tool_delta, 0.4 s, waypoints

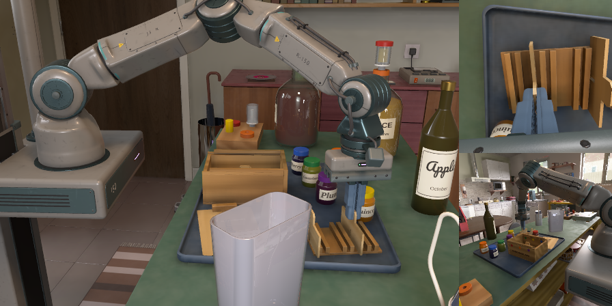R 232 395 741, 0 100 0, -100 0 -8, 3. Camera 466, 0 35 94, 100 1 0

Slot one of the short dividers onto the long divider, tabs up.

R500500495500500500498
